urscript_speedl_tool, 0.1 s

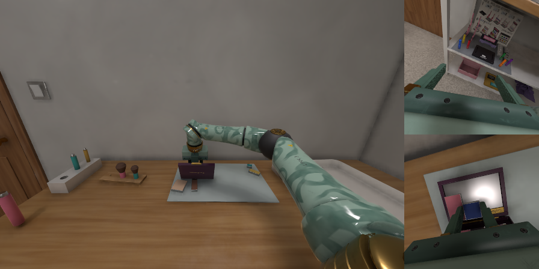R -29 362 564, 1 97 24, 100 -1 0, 38. L -409 521 -195, -15 48 86, 98 -7 21, 110. Base. Head -46 19. Camera 1203, 0 32 95, 100 0 0

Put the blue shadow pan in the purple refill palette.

speedl(in_tool([-0.005, 0.000, 0.022, 0.00, 0.00, 0.00]), a=5) # right
rq_move(177) # right
speedl(in_tool([0.000, 0.000, 0.000, 0.00, 0.00, 0.00]), a=5) # left
rq_move(0) # left
set_base([0.000, 0.000, 0.00])
set_head([0.00, 0.00])
